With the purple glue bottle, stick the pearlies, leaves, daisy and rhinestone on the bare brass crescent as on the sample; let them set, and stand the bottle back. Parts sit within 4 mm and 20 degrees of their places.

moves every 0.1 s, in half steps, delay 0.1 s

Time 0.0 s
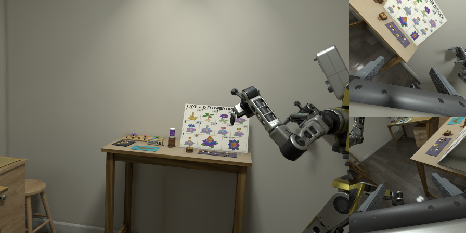C509 R681583759432546442440511579110e773598766 L587562663506559580588459524110e623577581

hold
R500494500 L500494500
R500480500e500482500 L500480500e500482500
R500464500e500464500 L500464500e500464500
R500458500e500456500 L500458500e500456500
R500460500e502460499 L500460500e502460499
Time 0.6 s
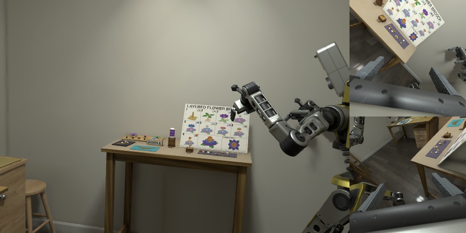C509 R681577759432546442440511579110e773594767 L587556663506559580588459524110e622573581

R500470500e501466497 L500470500e504466498
R500486500e501482497 L500486500
hold
hold
hold
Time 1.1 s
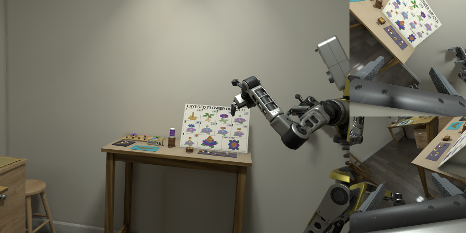C509 R681572759432546442440511579110e773587766 L587551663506559580588459524110e623566581

hold
hold
B500500504
B500500511
B500500520
B500500529
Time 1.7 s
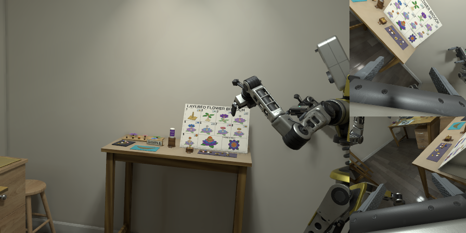C509 R679572758434546441438511578110e772587767 L587551660504559580587459526110e624566579

L501500497 B500500537
R499500498 B500500544
B500500551
B500500557
L499500498 B500500563
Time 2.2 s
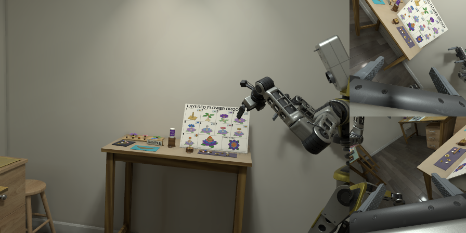C509 R663572749444546431426511566110e755587773 L589551638491559580582459540110e637566566

B500500568
B500500572
B500500576
B500500578
R499500498 B500500579
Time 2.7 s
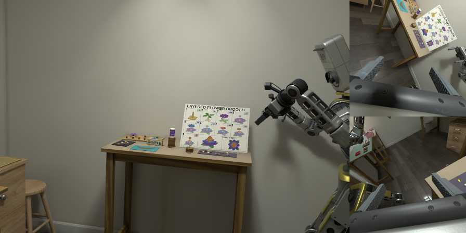C509 R641572730466546418411511543110e724587778 L600551602469559574568459561110e666566547

B500500580
B500500580
B500500579
B500500576
B500500573
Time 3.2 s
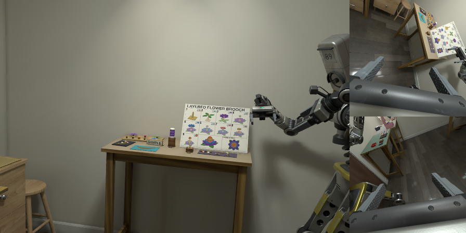C509 R624572702492546411402511514110e687587773 L624551568448559561546459579110e703566535

B500500569
B500500564
B500500559
R499500503 B500500553
B500500546
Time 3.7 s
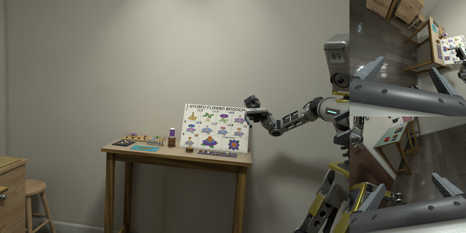C509 R617572677515546412401511489110e660587761 L650551547434559546525459588110e736566535

B500500538
L498500501 B500500530
B500500522
B500500514
R501500502 L499500503
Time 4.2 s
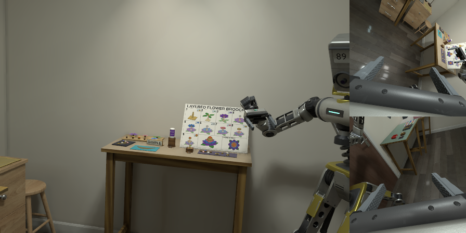C509 R615572664525546415403511477110e646587752 L664551539429559538514459590110e753566538

B504500502
L498500501 B511500503
R497500499 B520500506
B528500510
B536500513
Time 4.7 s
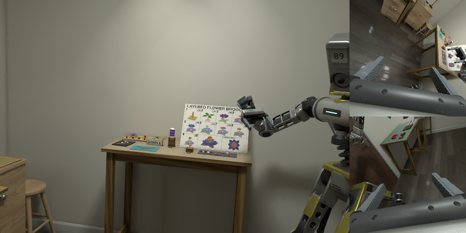C509 R610572661526546415404510476110e640587749 L660551537428559537512459590110e751566538

B542501515
B548501516
B554501518
B559501520
B562501522
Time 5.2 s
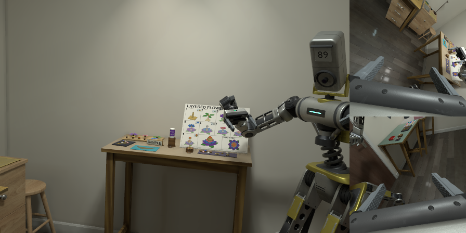C509 R585572646532546417405510470110e612587737 L643551526426559532506459591110e735566533

B565501523
L502500499 B568502524
B569502524
B569502524
B568501523
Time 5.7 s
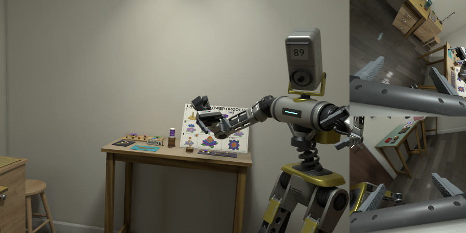C509 R554572625539546420408511462110e570587716 L623551510424559526499459591110e711566523

B566501523
B564501522
B560501521
B555501519
B550501517
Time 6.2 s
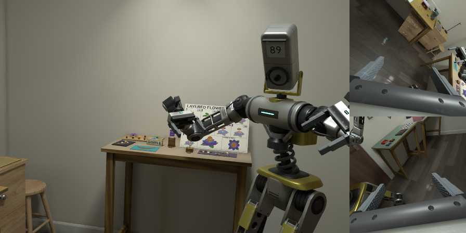C509 R523572599545546424412511454110e531587692 L601551491422559519491459591110e689566512

L501500502 B545501515
B538501514
B531500511
B523500508
B515500505
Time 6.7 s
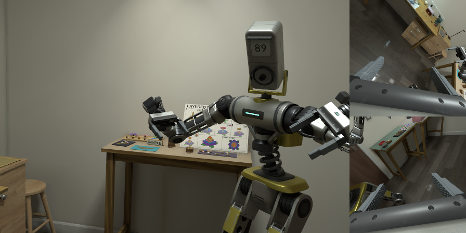C509 R504572581550546426415511449110e507587674 L589551477421559515486459590110e675566504

B507500502
B502500499
B503500494
B508500488
B513500482
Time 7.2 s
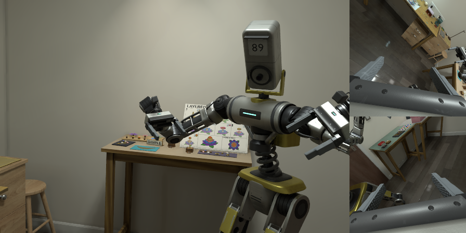C509 R501572579549546426414510449110e503587671 L585551475421559515486459590110e671566501

B516500477
R498500501 L497500499 B520499471
B523499466
L496500500 B526499461
B530499456
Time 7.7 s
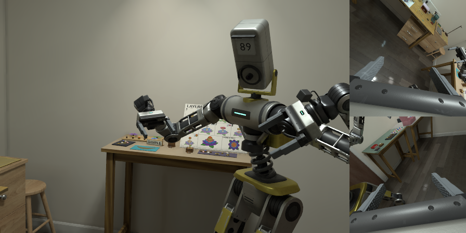C509 R488572585541546421409511459110e502587676 L560551473423559524496459591110e652566490

R501500502 B533499451
B536498447
B538498443
B541498439
B544497435
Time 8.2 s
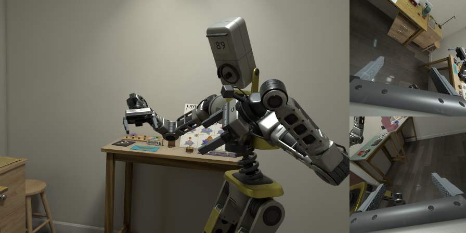C509 R469572600524546414403510478110e500587686 L516551475429559539514459590110e611566474

L498500501 B546497431
B548497428
B550497425
B551496423
B553496421
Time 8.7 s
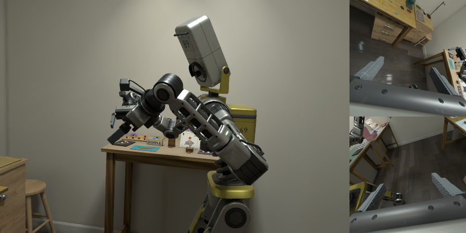C509 R448572626500546411401511506110e502587699 L459551493443559557539459582110e552566466

B554496420
B555496418
B555495417
B556495416
B556496416
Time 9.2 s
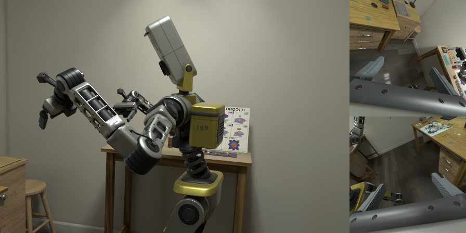C509 R433572661472546416407511536110e507587714 L402551531463559572562459566110e482566477

B556496416
L500500500 B555496417
B555496418
B554496419
B553496421
